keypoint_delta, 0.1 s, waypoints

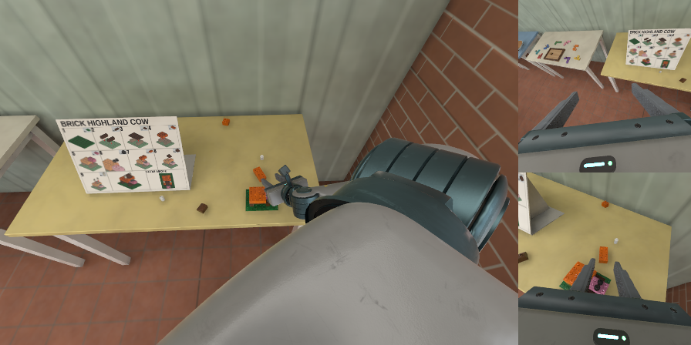R 44 676 440, -30 64 70, 92 -1 40, 45. L -570 185 -43, -44 73 52, 86 18 47, 128. Base. Head -43 55. Camera 779, 0 82 57, 100 0 0

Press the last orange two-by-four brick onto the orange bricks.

R514497524469501464463501494 L499500499 B500500501 E501500
